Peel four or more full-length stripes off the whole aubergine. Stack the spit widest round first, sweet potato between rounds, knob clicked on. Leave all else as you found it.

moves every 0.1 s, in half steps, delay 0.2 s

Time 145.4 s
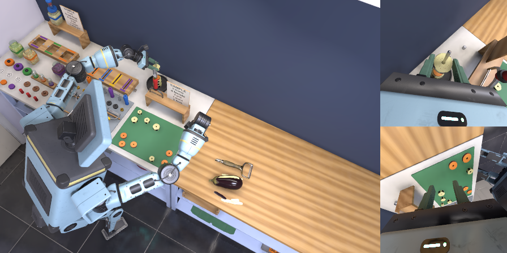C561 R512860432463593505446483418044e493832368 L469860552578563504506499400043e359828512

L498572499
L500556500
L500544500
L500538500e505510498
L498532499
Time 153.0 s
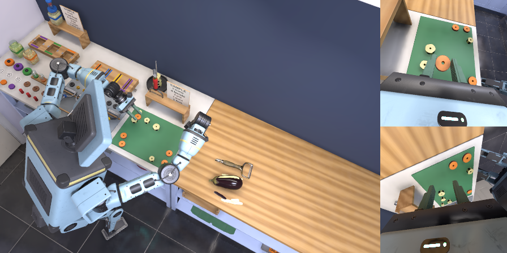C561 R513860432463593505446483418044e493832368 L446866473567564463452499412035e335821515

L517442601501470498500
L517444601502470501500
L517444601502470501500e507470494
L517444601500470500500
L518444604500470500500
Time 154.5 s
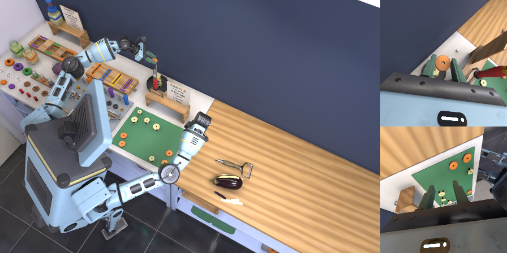C561 R513860433463593505446483418044e493832368 L468836550576564504506499400035e361815510

hold
L499508502
L499516502
L499522502
L500524500
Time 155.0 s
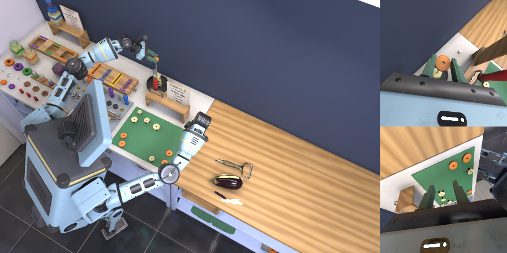C561 R513860432463593505446483418044e493832368 L469837552577564504506499400035e362816510

L500532500
L501546503e497508501
L501570503e497516503
L499588502e493532506
L499608502e492548508
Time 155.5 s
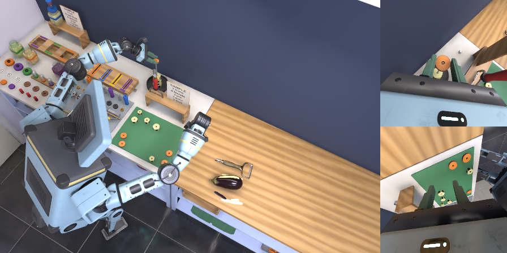C561 R512860432463593505446483418044e493832368 L469842552578562504506499400035e360818511

L499616502e498548506
L499616502499500506500e501546503
L499602502e502542501
L497592501
L499572502499500506504
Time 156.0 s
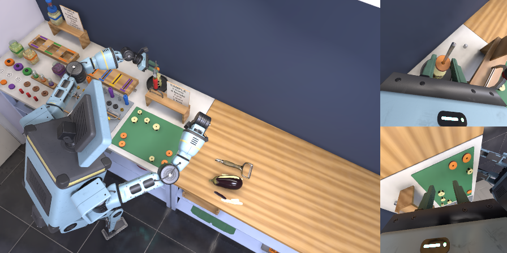C561 R512859432463593505446483417044e493832368 L469864552578562504506499400035e359829512

L498556499
L498548499
L497538501
hold
hold
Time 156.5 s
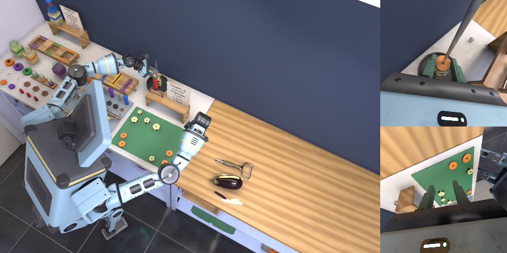C561 R512860432463593505446483417044e493832368 L469874552578562505507500400034e359833512

hold
hold
L498516499
L498502499499502506512
L498500499
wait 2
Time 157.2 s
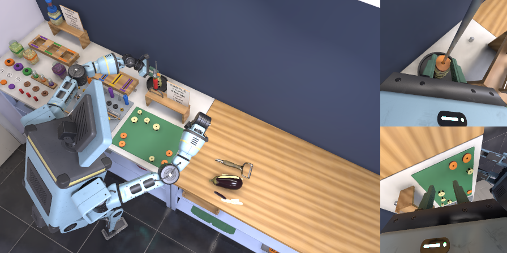C561 R513860433463593505446482418044e493832369 L469874552577564504506500400043e359832512

L498498499
L489492500
L477484497
L460472483
L443464465500500500508
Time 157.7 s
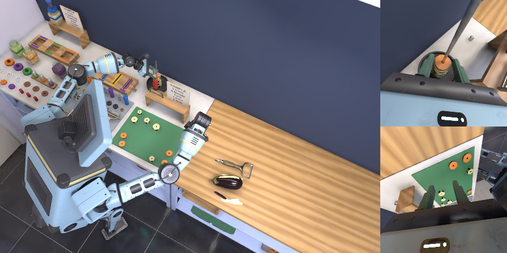C561 R513860433463593505446483418044e493832368 L467872552577564504506500400046e356831513

L443474436
L449490411
L454496400e429466498
L453496397498502499500e433472495
L456496396498504499500e442484492
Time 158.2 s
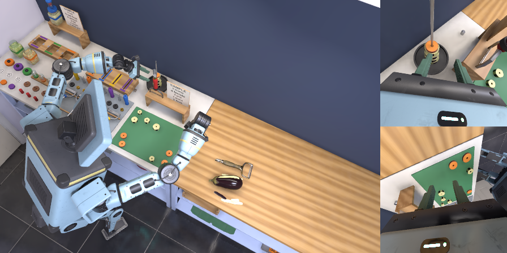C561 R512860432463593505446483418044e493832368 L453866536577564505506500400054e334822515

L461498394497508501500e453490493
L475502391499510502500
L491506389500510500500
L518512392500510500500
L541520400499510502500e560492506
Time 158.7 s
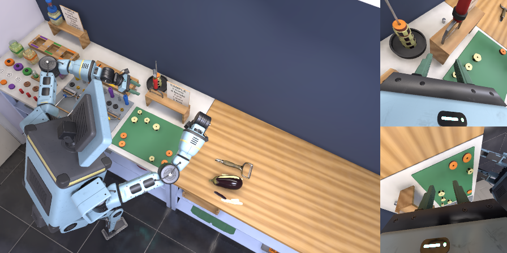C561 R512860432463593505446483418044e493832368 L442866507577564500501500400054e324819514

L560528411499510502500e586498507
Re500500500 L570532419500508500500e595508502
L571542426500508500500e599522497
L569554432500510500500e595532493
L560558443500508500500e580542491
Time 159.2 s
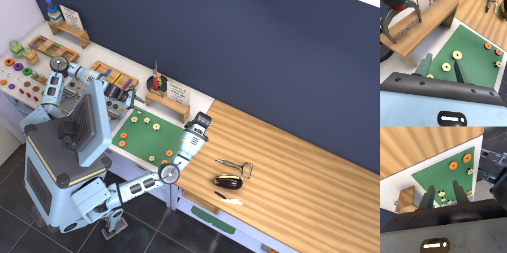C561 R513860432463593505446483418044e493832369 L456872482576564494492500400054e346821514

L547558453500506500500e566542487
L531546468500504500500e543534490
L519524480499504497500e525520493
L507516490
hold
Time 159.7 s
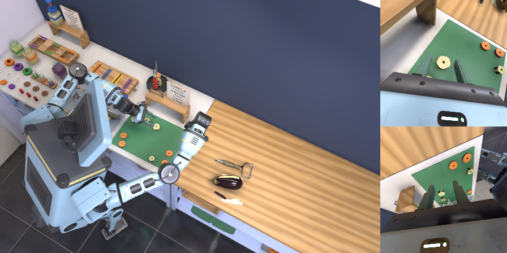C561 R513860432463593505446483418044e493832368 L468886468576564489486500401054e362830511

hold
hold
hold
L504512500
L512524498
L512534497
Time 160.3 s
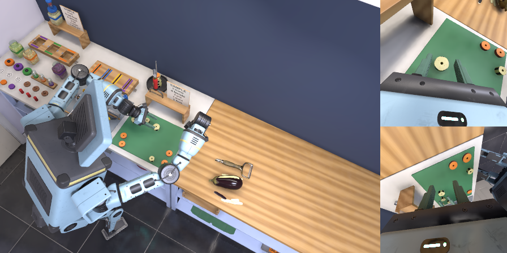C561 R513860432463593505446483418044e493832368 L469887468576564488485499401054e363831511

L511536496
L505534498
L503526499
L500514500
L500504500e503496499
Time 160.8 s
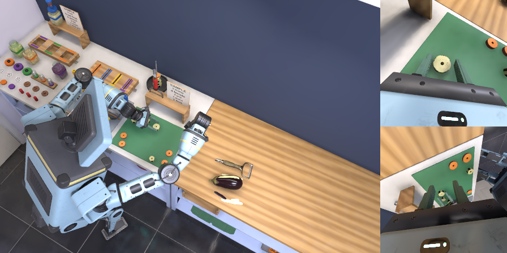C561 R513860432463593505446483418044e493832368 L472896467576564488485499401054e365838510

hold
L500500500502500501495
hold
L500500500500500500500
L500500500500500500495
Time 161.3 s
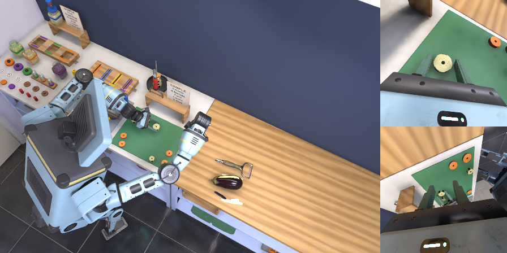C561 R513860432463593505446483418044e493832368 L472897467576564489485500401049e366838509

hold
L500500500500500500495
hold
L500500500500500500495
hold
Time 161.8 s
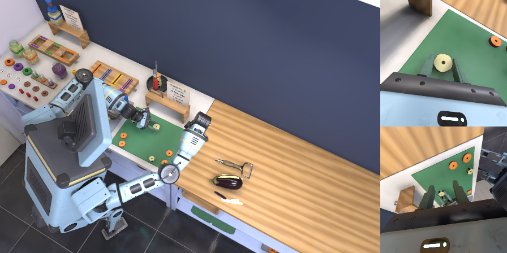C561 R513860432463593505446483418044e493832368 L472897467576564488485500401041e366838509

L499500502500500500495
L500498500500500500504
L500488500
L500474500
L497450507
L490430518500498500500e479444508
L479422534500496500500e463434510
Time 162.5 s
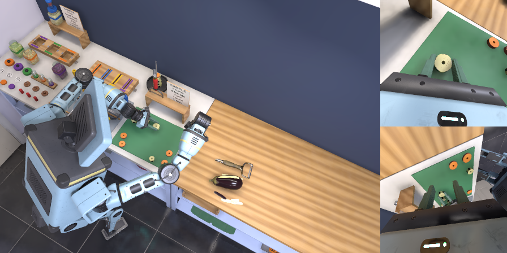C561 R513860432463593505446483418044e493832368 L472894467576564488485500401039e365834510

L467422551500496500500e448436510
L464422558498496499500e440442509
L462426562497494501500e439448506
Re500496500 L463424560500494500500e438452502
L462422562500492500500
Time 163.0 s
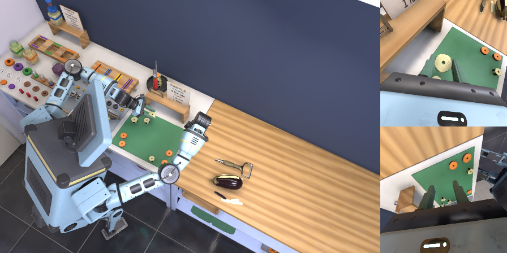C561 R512860432463593505446482418044e493832368 L464873479576564491489499401039e351817513

L462428562499492502500
L464422563500494500500
L462424562500494500500
L463426565500492500500
L470428570500492500500e466486494
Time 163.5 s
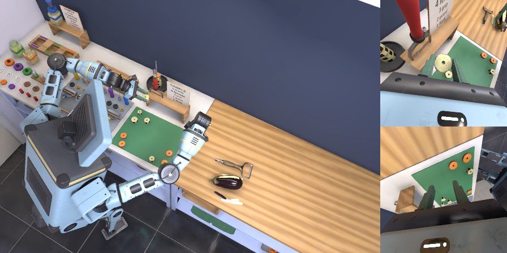C561 R513860432463593505446483418044e493832368 L454851497577564496496499400039e334810513

L480434576500494500500
L494446585500494500500
L510460594502492501500
L528478597502494501500
L541496596500494500500
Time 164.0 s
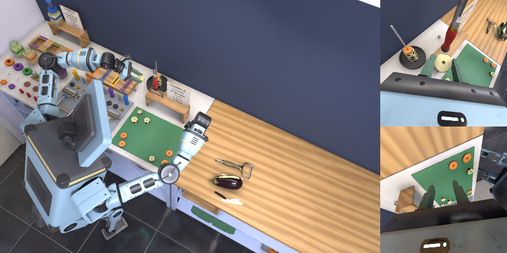C561 R512860432463593505446483418044e493832368 L449834518577564501502499400039e331809512

L552508592
L556514587
L554516578503498499500
L548516566
L534510547
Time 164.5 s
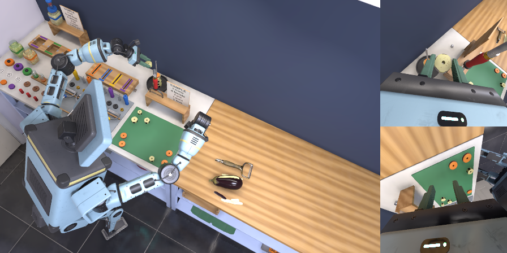C561 R513860433463593505446483418044e493832368 L462834543576564503505499400039e352813512

L520506530
L509502515
hold
hold
hold
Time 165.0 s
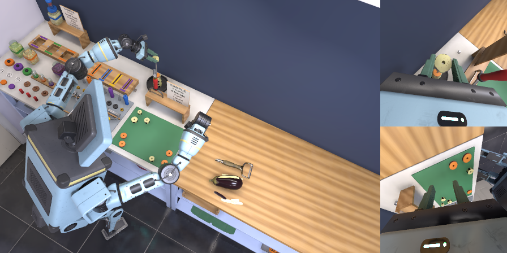C561 R513860432463593505446483418044e493832368 L469836552577564504506500400039e362815509

L500508500
L502516501
L501522503
L500524500
L500530500e492508503
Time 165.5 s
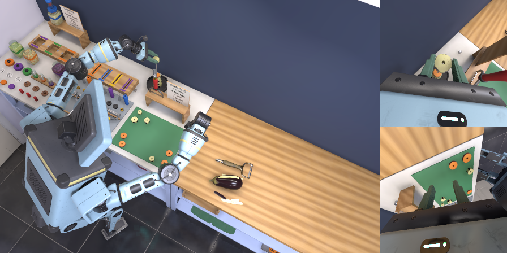C561 R513860432463593505446483418044e493832368 L469838552577564504506500400039e362816510

L499544502e494510504
L499564502
L499580502
L499596502
L500598500
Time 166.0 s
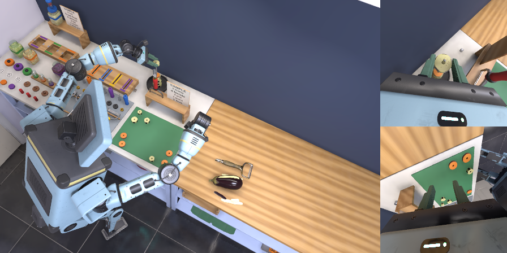C561 R512860432463593505446483418044e493832368 L469852552578563504506500400039e360821511

L500588500
L500572500
L499558502
L497548501
L498540499
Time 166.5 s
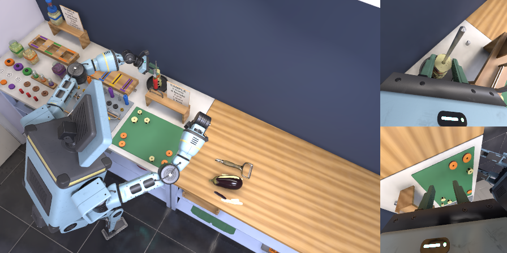C561 R512860432463593505446483418044e493832368 L469868552577563504506500400039e359830512

L500532500
L497528501
hold
hold
hold
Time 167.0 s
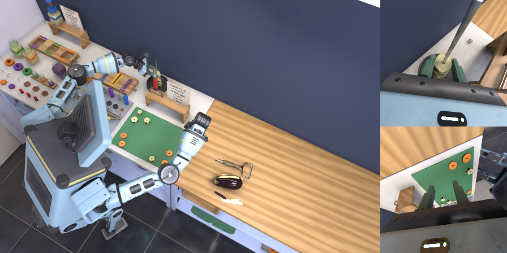C561 R512860432463593505446483418044e493832368 L469871552578562505506500400039e359832512

L500514500
L498502499499500506511
L498500499
hold
L500496500
hold
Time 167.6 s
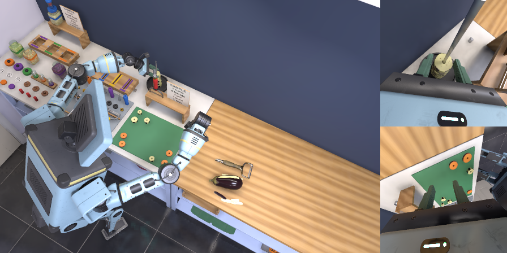C561 R513860433463593505446483418044e493832368 L469871552577564504506500400050e359831512

L492492499
L480484496
L460472487
L446468473
L445476446e416466507
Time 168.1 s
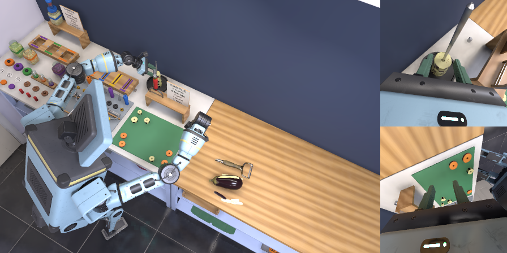C561 R513860433463593505446483418044e493832368 L463866550577564505506500400050e353828514

L449492417e416466503
L452500403497504501500e428474500
L454502400498508499500e434482497
L456500400500514500500
L454504400499522502500
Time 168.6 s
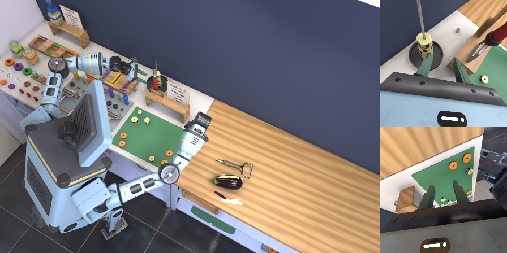C561 R513859432463593505446483417044e493832368 L450864530577564503504500400050e332820515

L455504398499528502500
L456508396498530499500
L457512397498532499500e463512495
L461518398499532502500e471508496
L464526397500532500500e482510497
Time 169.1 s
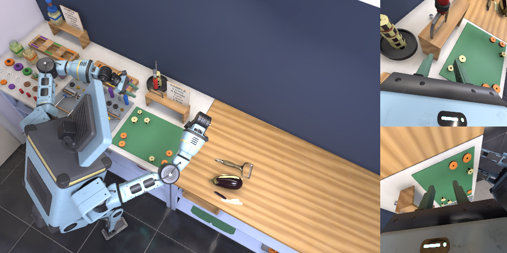C561 R512860432463593505446483418044e493832368 L437866502575564484480500402050e318823513

L466534398500532500500
L468538403500532500500
L468544401499532502500
L472548403499532502500
L475550406500532500500
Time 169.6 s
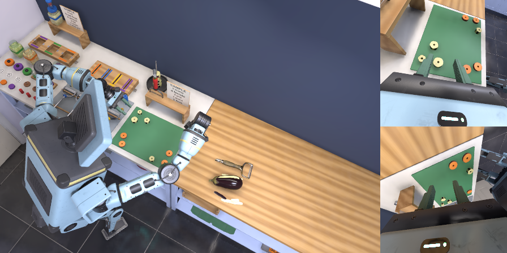C561 R512860432463593505446483418044e493832368 L426875475567564463452500412050e315826513

L476548415498528499500e528512506
L478542425498524499500
L484528447500516500500
L489518469500510500500
L496508485
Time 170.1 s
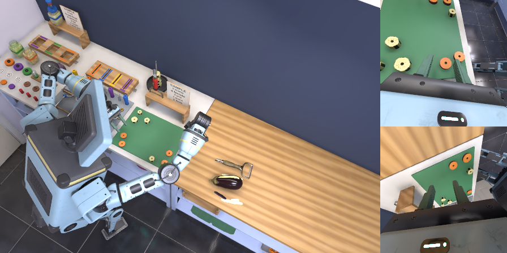C561 R513860432463593505446483418044e493832368 L420887454557564448433500426050e321830514

hold
hold
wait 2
L503510497
L507522494
L510534491
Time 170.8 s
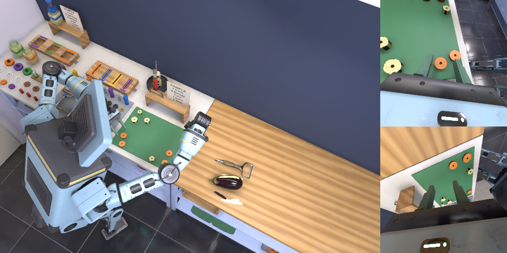C561 R512860432463593505446483418044e493832368 L420888452556564447431500427050e323831515

L512540492
L509536495
L503526499
L500514500
hold
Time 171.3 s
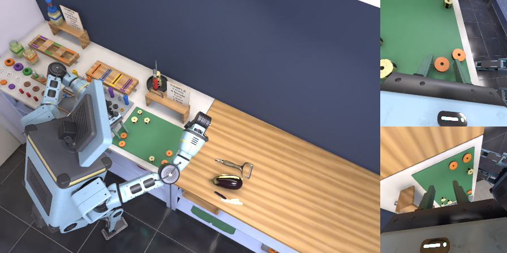C561 R513860432463593505446483418044e493832368 L422897450556564447431500427050e328834515

hold
L500500500500500500495
hold
L500500500500500500495
hold
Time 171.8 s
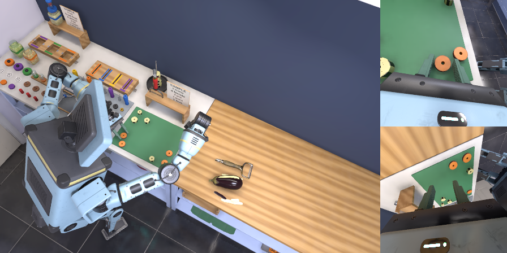C561 R513860432463593505446483418044e493832368 L422898450556564447431500427041e328835515

L500500500500500500495
hold
L500500500500500500495
hold
L500498500500500500495
L500488500500500500504
L501472503
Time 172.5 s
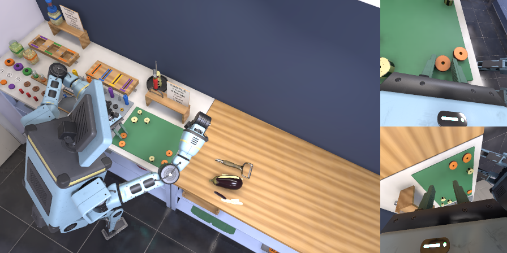C561 R513860432463593505446483418044e493832368 L422898450556564447431500427036e328835515

L504450511500498500500e490472498
L511432524500494500500
L522430551499488502500
L531436574499482502500
L537440586500478500500
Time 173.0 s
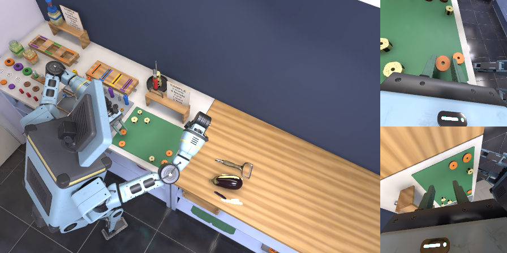C561 R513860432463593505446483418044e493832368 L424886454557564449434500425036e324829515

L539440587501474498500
L538440588501472498500e497474497
L538440588500472500500e501472498
L536442588502474501500e505476498
L536442588500474500500e512476498
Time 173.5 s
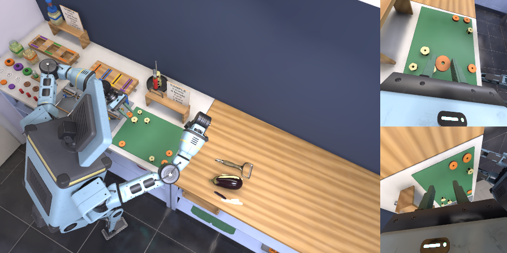C561 R513860432463593505446483418044e493832368 L434869478568564463453499412036e322823514

L538442588500472500500
L535442589502472501500
L535442589502472501500
L535440589501474498500
L536444588501474498500
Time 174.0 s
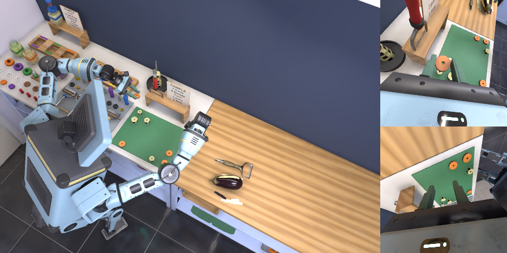C561 R513860432463593505446483418044e493832368 L445853501574564481476499403036e327816514

L535444589500472500500e539468495
L538448593502474501500e546468494
L540456594502478501500e553480494
L542470594500486500500e567492496
L544486595500492500500
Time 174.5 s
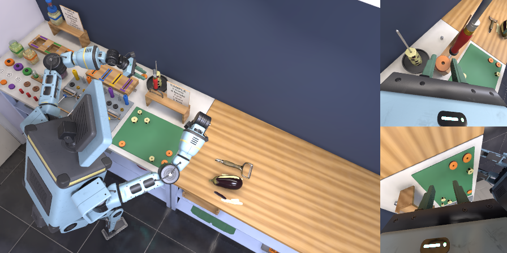C561 R512860432463593505446483418044e493832368 L455837526577564500500499400036e339810512

L544498589
L539512576503498499500
L529512554
L519508532
L509504515
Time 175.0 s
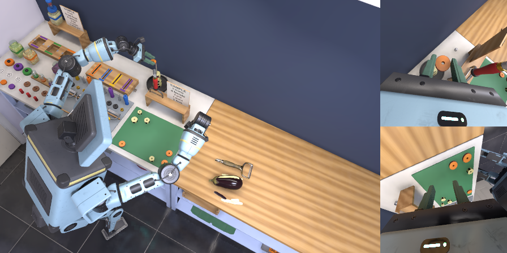C561 R513860433463593505446483418044e493832368 L467836549577564504506499400036e359813510

hold
hold
L498506499
L500514500
L501520503
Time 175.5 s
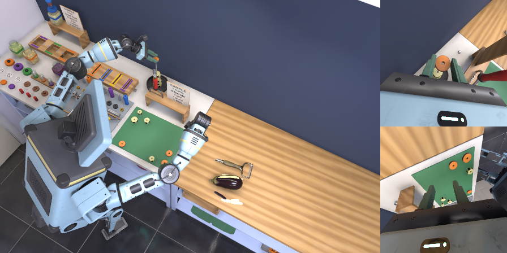C561 R513860432463593505446483418044e493832368 L469836552577564504506500400036e361814509

L501522503
L499528502
L501540503
L501558503
L499574502
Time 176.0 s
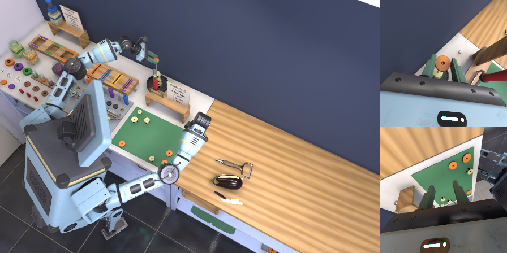C561 R512860432463593505446483418044e493832368 L469839552578562505506500400035e360816510

L499592502
L499606502
L499604502
L500594500
L500580500
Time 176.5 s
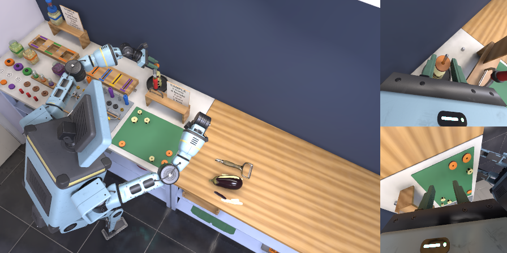C561 R512860432463593505446483418044e493832368 L469855552578562505506500400035e358825512

L497566501
L497554501
L498546499
L498538499
hold
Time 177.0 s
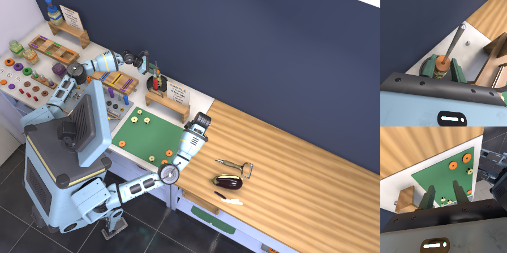C561 R512860432463593505446483418044e493832368 L469867552578562505506500400035e358830512

hold
L498514499497500507504
L498502499497500507511
L498500499
Le503492499
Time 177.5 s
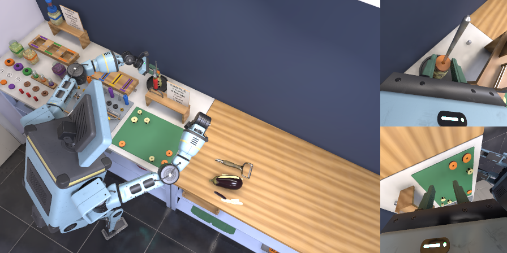C561 R513860433463593505446482418044e493832368 L469868552577564504506499400043e358830512

hold
L498498499
L492490499
L477484497
L458474486
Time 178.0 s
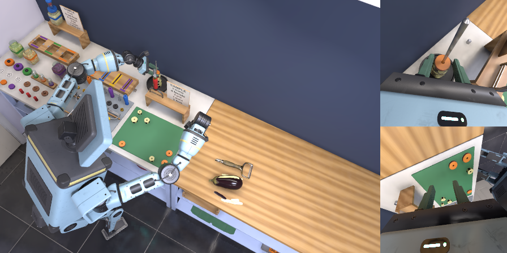C561 R513860432463593505446483418044e493832368 L468867552576564504506499400046e358828512

L441470470500500500504
L435486444
L437504418500500500500e410470502
L444514408500496500500
L451516407500490500500
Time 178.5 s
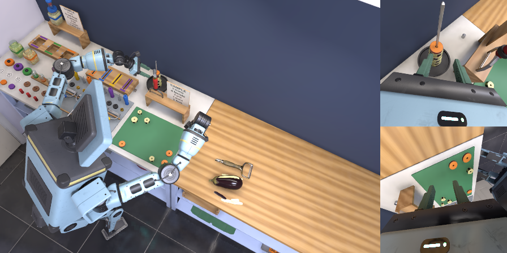C561 R512860432463593505446483418044e493832368 L453863540577564505507500400050e337821515

L464520417499484502500e457488494
L479512432497478501500
L483512438497476501500
L486514437500472500500
L487516434500464500500
